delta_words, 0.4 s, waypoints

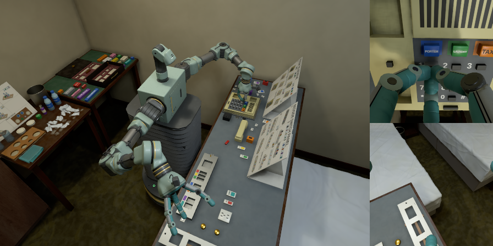R -26 746 316, 51 49 -71, -84 44 -31, 142, tips 0 -82 147, 71 41 147, -71 41 147. L 353 1117 1308, 0 100 0, 11 0 -99, 0, tips 0 6 147, 6 -4 147, -6 -4 147. Base. Camera 1182, -4 71 70, 100 6 0

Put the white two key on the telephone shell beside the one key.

R left 2 up 1 tipaway 0t500500500m500500500 L left 2 up 15 away 1 tipaway 0t500491496i488508493m512507493 B500500500
